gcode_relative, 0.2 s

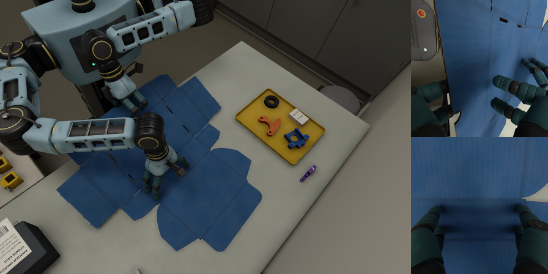R 572 -111 17, 16 2 -99, 14 -99 0, 112, tips 19 -66 131, 19 66 131, -19 67 131, -19 -66 131. L 368 -73 92, 33 4 -94, 94 12 33, 33, tips 19 24 109, 19 -25 110, -19 -25 110, -19 24 109. Base. Camera 831 -255 739, -34 38 -86, 68 73 6

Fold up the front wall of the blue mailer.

T1 G91 G1 X13.2 Y0.9 Z-0.2
T2 G91 G1 X18.4 Y1.8 Z16.5 A0.0 B0.3 C0.0 S31.5
T2 M100 (index) 0.0 0.9 0.0
